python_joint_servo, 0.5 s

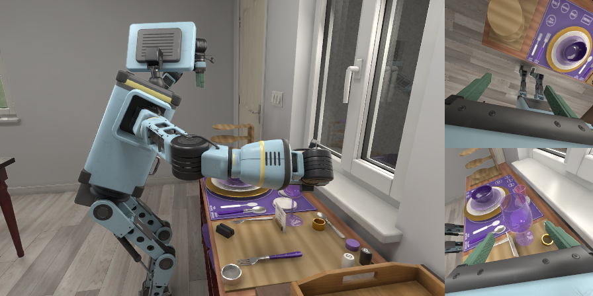R joints 87 76 -61 60 -41 85 -89, 512 -530 193, 31 76 -57, 93 -38 0, 105. L joints 159 50 -86 107 131 -115 68, 354 246 470, 0 0 -100, 0 -100 0, 110. Torso joints 414. Base. Camera 79 -1151 524, 27 92 -29, 96 -28 -1
right.servo_j([1.524, 1.322, -1.060, 1.048, -0.722, 1.478, -1.556])
right.gripper.move(0.105)
left.servo_j([2.783, 0.873, -1.496, 1.872, 2.289, -2.005, 1.185])
left.gripper.move(0.110)
torso.move(0.414)
base.move(0.000, 0.000, 0.000)

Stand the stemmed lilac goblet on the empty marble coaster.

right.servo_j([1.559, 1.316, -1.178, 1.125, -0.679, 1.365, -1.556])
left.servo_j([2.784, 0.873, -1.496, 1.871, 2.289, -2.006, 1.185])
